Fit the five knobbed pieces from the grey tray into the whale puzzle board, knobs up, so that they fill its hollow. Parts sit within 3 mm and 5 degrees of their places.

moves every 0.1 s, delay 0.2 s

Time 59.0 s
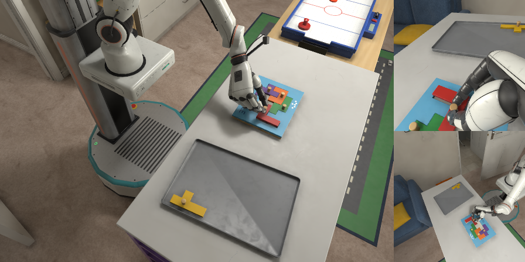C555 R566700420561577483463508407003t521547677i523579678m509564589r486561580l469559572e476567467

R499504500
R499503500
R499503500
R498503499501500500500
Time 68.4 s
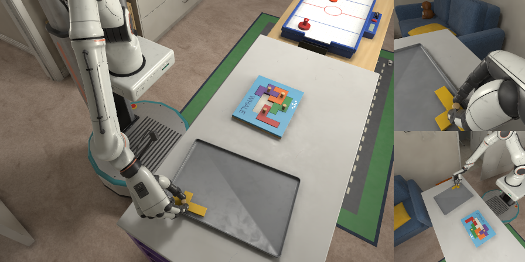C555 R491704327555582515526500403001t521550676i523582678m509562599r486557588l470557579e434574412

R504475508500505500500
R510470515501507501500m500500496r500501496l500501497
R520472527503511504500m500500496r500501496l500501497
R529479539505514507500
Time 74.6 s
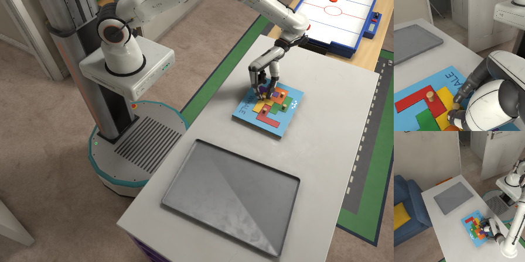C555 R570702439507581442401501489005t521548677i522584679m509564589r486561579l469560572e508604476

R499492500501501499500t500490500i499510500m500501505
R498486500502503499500t500486500i499514500m500499507r500497508l501497507
R495479499503503499500t500484500i499516500m500498511r500498506l502496506
R487473502502502500500t500490500r500496506l501498507
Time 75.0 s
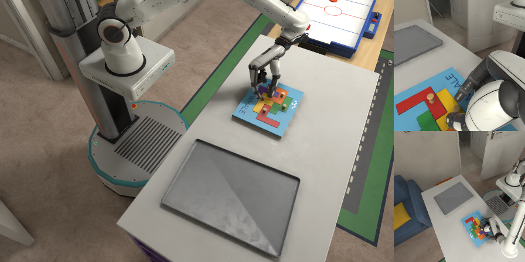C555 R570700439507582443400502491016t521541677i522592678m509564593r486560581l468559574e507602476

R478469505t500495500m500501505r500498505l501499506
R470469508499500501500m500500503l500501504
R465470508498499501500r500500503l501500503
R468476508498499501500r500501502
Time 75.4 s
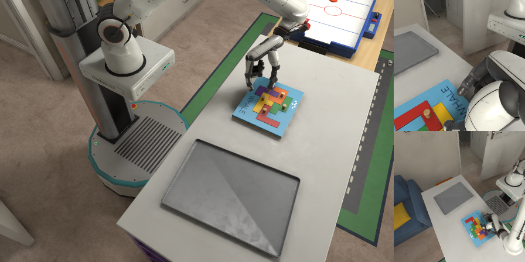C555 R564688440507583444400503493035t521528677i521606679m509563602r486556590l470555583e502593475

R474481507498499501500m499500502r500501502
R481487504
R486491503499500501500
R491495502r500500501
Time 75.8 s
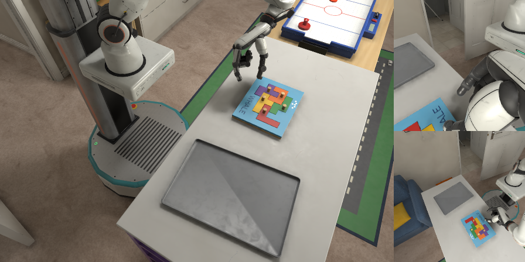C555 R551678444508581443401503489035t521528677i521606679m509562605r486557593l470555585e489577477

R495497501
hold
hold
hold
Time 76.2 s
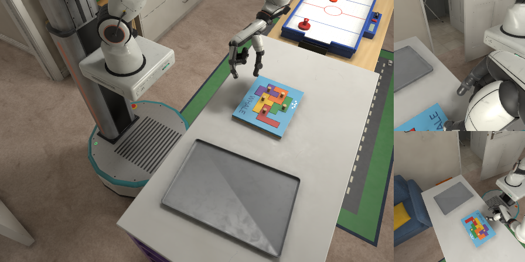C555 R548676444508581442401502489035t521528677i521606679m508562605r486557594l470555585e487576478

hold
hold
hold
hold
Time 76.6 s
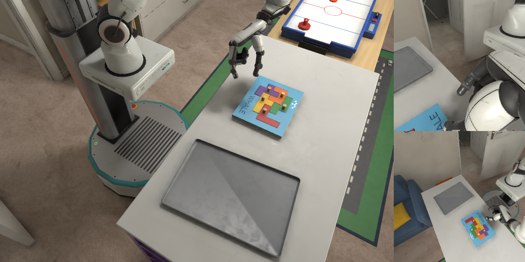C555 R548677444507581442401502490035t521528677i521606679m508562605r486557594l470555585e487576477

hold
hold
hold
hold
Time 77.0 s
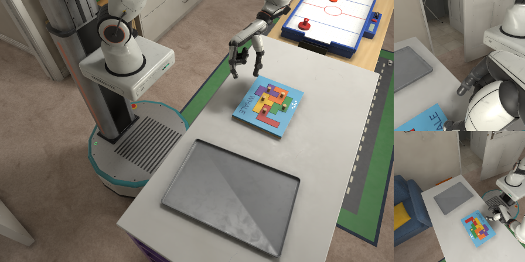C555 R548677444507581442401502490035t521528677i521606679m508562605r486557594l470555585e487576477

done
